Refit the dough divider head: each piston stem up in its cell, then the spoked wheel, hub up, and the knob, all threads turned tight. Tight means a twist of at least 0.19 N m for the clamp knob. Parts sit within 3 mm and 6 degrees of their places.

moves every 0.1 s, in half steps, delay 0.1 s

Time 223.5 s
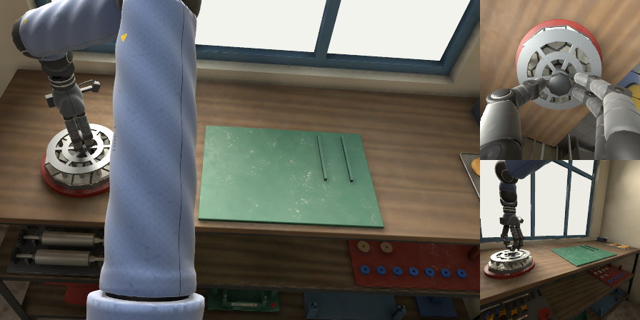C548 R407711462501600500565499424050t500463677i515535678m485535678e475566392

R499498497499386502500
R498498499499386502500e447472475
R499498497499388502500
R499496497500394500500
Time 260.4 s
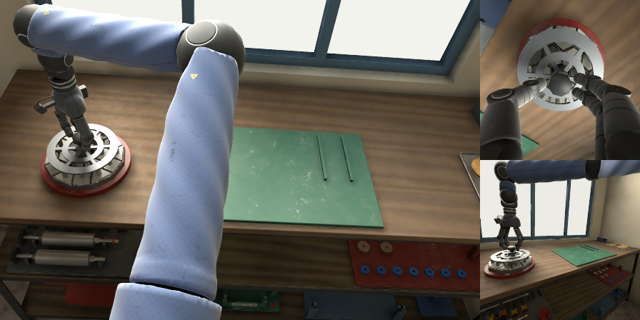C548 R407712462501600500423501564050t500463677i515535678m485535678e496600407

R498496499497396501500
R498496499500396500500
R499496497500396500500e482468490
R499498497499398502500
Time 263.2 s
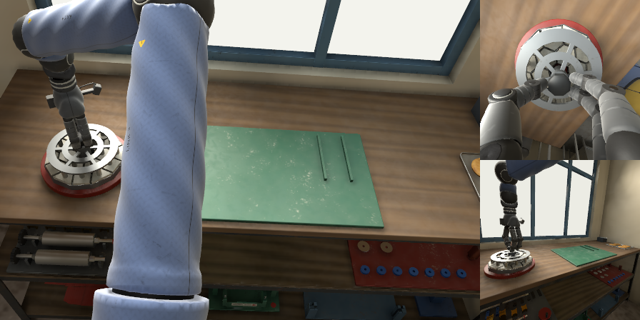C548 R407712462501600500541499409037t500467676i515526678m485526679e483576397

R496496499500534500500
R499496497500558500500t500514496m500489496
R499498497501580498500t500514496i500489497m500488496
R499496497501592498500t500515496m500487496e515538518
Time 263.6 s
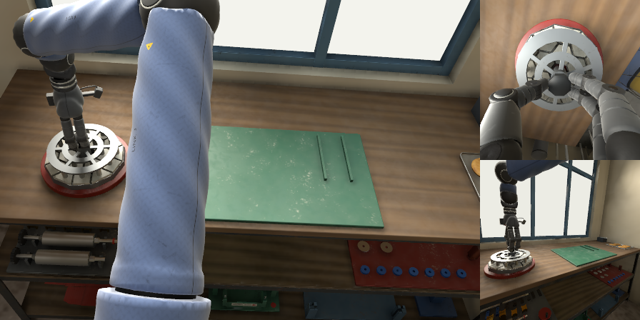C548 R407712462501600499510499400034t500468676i515525678m485525678e487581400

R499496497501594498500t500517495i500487496m500486496
R498496499501594498500t500519494i500486496m500485495
R498498499501592498500
R499496497501580498500e506524508
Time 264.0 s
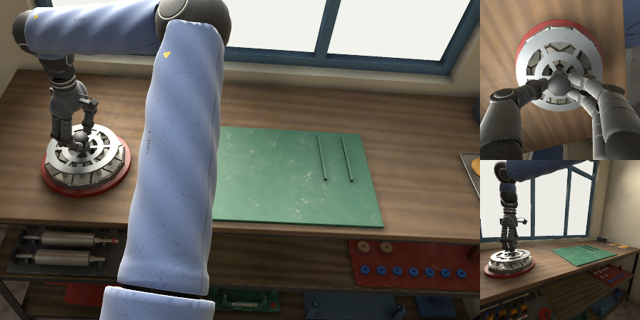C548 R407712462501600499445500417034t500469676i515525678m485525678e491588403

R499496497503566499500e499510504
R499496497503558499500
R499496497500554500500
R499496497500544500500
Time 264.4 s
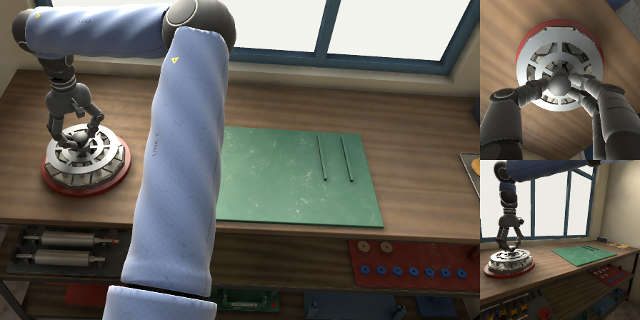C548 R407712462501600500412501452034t500469676i515525678m485525678e493591404

R499496497501530498500e494510504
R499496497501524498500
R499496497501522498500
R499496497501518498500
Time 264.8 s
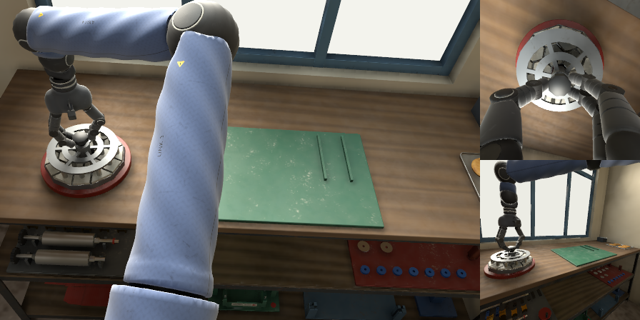C548 R407712462501600500404501473034t500469676i515525678m485525678e494593404

R499496497501512498500
R499496497500508500500
R499496497500508500500
R499496497501508498500
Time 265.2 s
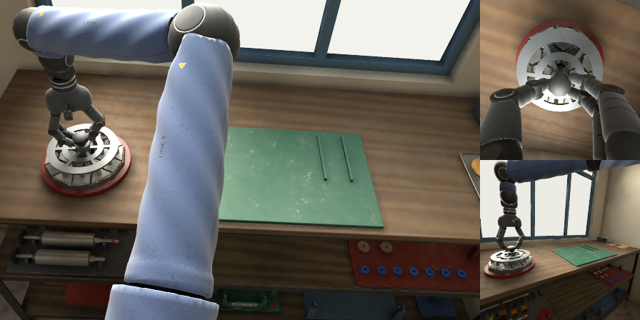C548 R407712462500600499402500481034t500469676i515525678m485525678e495594405

R499498497500498500500
hold
hold
hold
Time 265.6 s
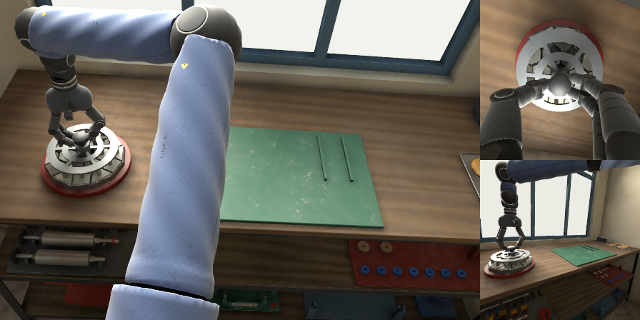C548 R407712462500600499402500481034t500469676i515525678m485525678e495594405

hold
R499496497t500513496i500490497m500489497
R499494497t500504499i500497499m500497499
Rt500499500i500501500m500501500
R497488497t500498500i500502500m500502500
R497468497501498498500t500496500i500503500m500503500
R497444495500492500500t500495500i500505500m500504500
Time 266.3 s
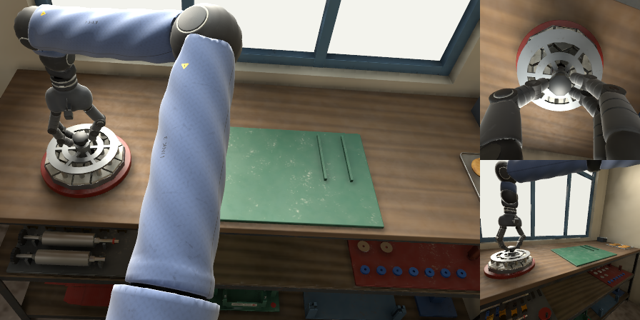C548 R407710462500600499402500480039t500467676i515528678m485529678e495593404

R497422482500468500500t500487500i500515500m500515500
R500412466500444500500t500487500i500517500m500516500e501430471
R501422437500430500500t500491500i500513500e512424464
R505444413500428500500
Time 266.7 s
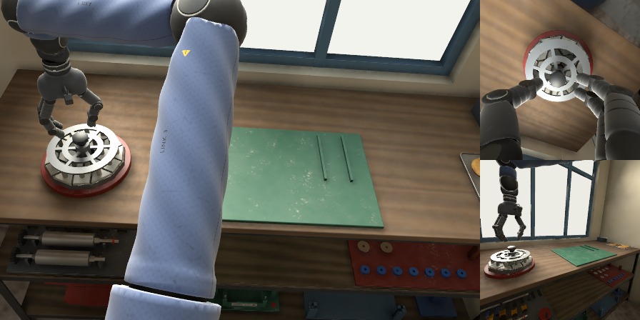C548 R407693455500600500414500449067t500454676i515543678m485543678e497579398

R506470397498428499500
R506486395498428499500
R506496397498432499500e526466477
R503498404498438499500
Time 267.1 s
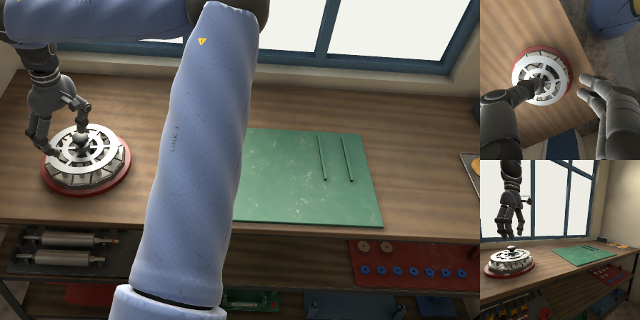C548 R409690434501600501451501413069t500453676i515545678m485545678e504569392

R504498423498450499500
R501500444498464499500
R499500470498482499500
hold
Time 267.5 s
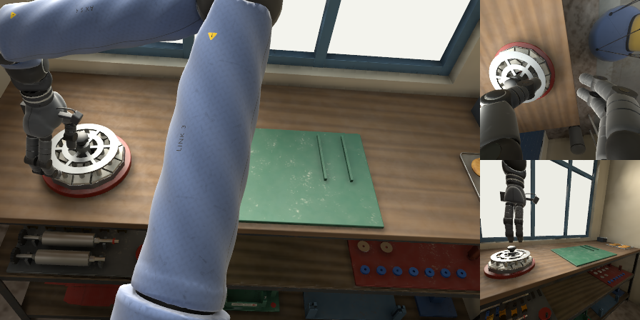C548 R409690422501600501476501403069t500453676i515545678m485545678e506565389

hold
R499498497
hold
hold
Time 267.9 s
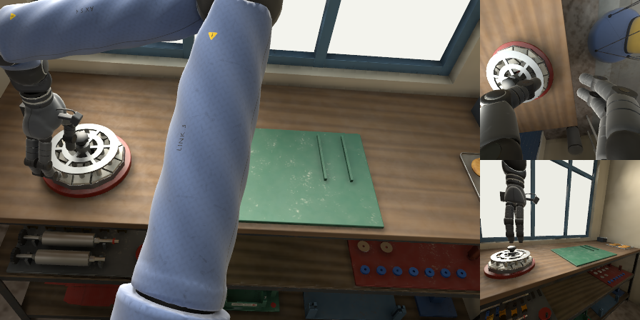C548 R409690422501600500476500403069t500453676i515545678m485545678e507565389

hold
hold
hold
hold
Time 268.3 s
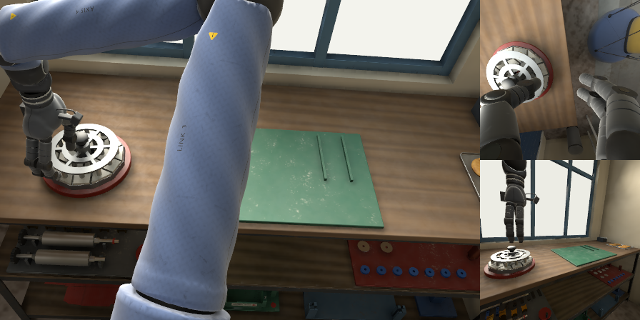C548 R409690422501600500476500403069t500453676i515545678m485545678e507565389

hold
hold
hold
hold
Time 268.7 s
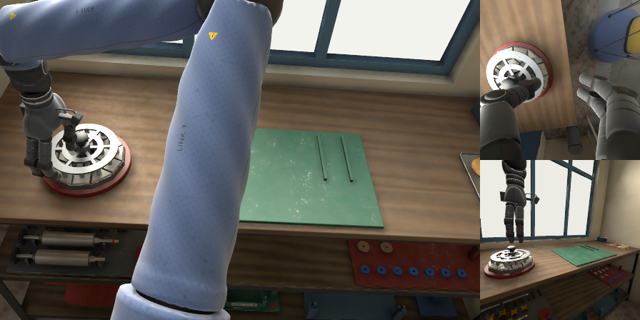C548 R409690422501600500476500403069t500453676i515545678m485545678e507565389

done
